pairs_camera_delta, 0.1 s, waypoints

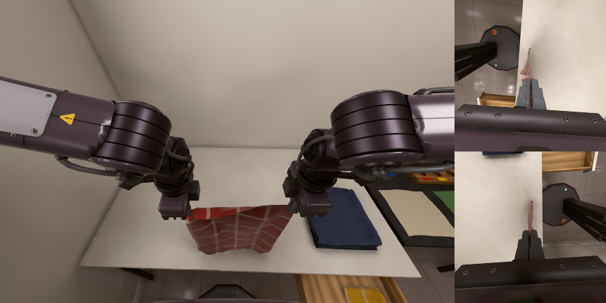R 169 142 415, 0 70 72, 0 72 -70, 2. L -107 151 424, 0 70 72, -1 -72 70, 2. Base. Head 0 46. Camera 1646, 0 -70 -72

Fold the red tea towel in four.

R: position x=+1 y=+5 z=+21 rotation rx=-0.2 ry=+0.1 rz=+0.2 grip=+1 | L: position x=+1 y=+5 z=+22 rotation rx=+0.0 ry=+0.0 rz=+0.0 grip=+1 | base forward=+0 left=+0 turn_left=+0.0 | head pan=+0.0 tilt=+1.0
